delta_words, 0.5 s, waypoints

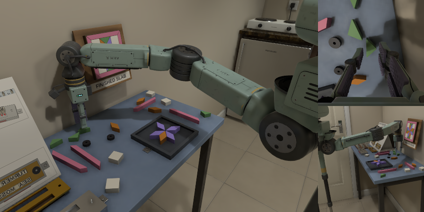R -272 437 673, 0 100 0, -51 0 86, 32. Base. Camera 486, 1 48 88, 100 -2 0

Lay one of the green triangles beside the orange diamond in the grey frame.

R down 19 near 1 tipaway 0 B500500500
